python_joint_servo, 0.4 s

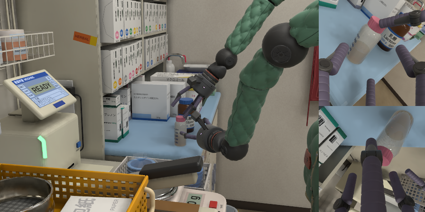R joints 18 8 44 94 -47 -7 106, 582 -266 132, 62 17 -77, -77 -8 -64, 62. L joints -14 37 83 49 140 59 55, 529 -202 76, 60 -80 -10, -34 -37 86, 74. Torso joints 253. Camera 368 982 473, 22 -94 -25, -97 -23 -1
right.servo_j([0.318, 0.136, 0.776, 1.643, -0.826, -0.129, 1.847])
right.gripper.move(0.062)
left.servo_j([-0.244, 0.649, 1.445, 0.848, 2.451, 1.035, 0.963])
left.gripper.move(0.074)
torso.move(0.253)

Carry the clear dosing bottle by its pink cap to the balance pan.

right.servo_j([0.478, 0.139, 0.929, 1.581, -1.051, -0.570, 1.702])
left.servo_j([-0.239, 0.635, 1.451, 0.859, 2.444, 1.040, 0.964])
